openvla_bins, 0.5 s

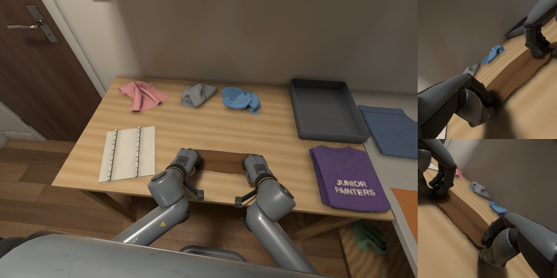R 137 115 684, -1 32 95, -10 -94 32, 15, tips 17 31 123, 25 62 124, 6 62 124, -14 63 121. L -56 98 698, 7 35 94, -24 92 -32, 8, tips 17 -36 122, 25 -60 124, 6 -61 124, -14 -60 121. Base. Head 8 55. Camera 650, 0 -57 -82

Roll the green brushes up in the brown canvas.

128 128 123 127 128 128 38 128 128 128 128 128 128 128 128 128 128 128 128 127 128 123 128 128 128 37 128 128 128 128 128 128 128 128 128 128 128 128 128 128 128 128 128
